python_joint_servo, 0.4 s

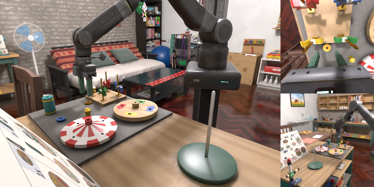R joints 48 63 60 2 54 -21, 452 -525 67, 6 -3 -100, 46 89 0, 52. Torso joints 491. Base. Camera 1096 -72 325, -89 -29 -34, -30 95 -3
arm.servo_j([0.837, 1.103, 1.039, 0.027, 0.934, -0.370])
arm.gripper.move(0.052)
torso.move(0.491)
base.move(0.000, 0.000, 0.000)

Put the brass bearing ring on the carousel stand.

arm.servo_j([0.838, 1.133, 1.042, 0.028, 0.901, -0.372])
